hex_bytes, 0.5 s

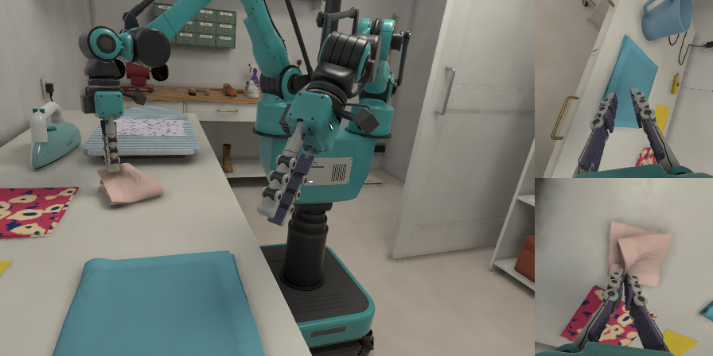R -335 268 745, 5 100 -7, 60 -9 -79, 3. L 27 197 422, -36 77 -53, -42 -64 -64, 26. Camera 1136, 3 35 94, 100 -8 0

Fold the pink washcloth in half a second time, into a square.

73F8D77FE9617FF7FFF487FE801801800800800C59
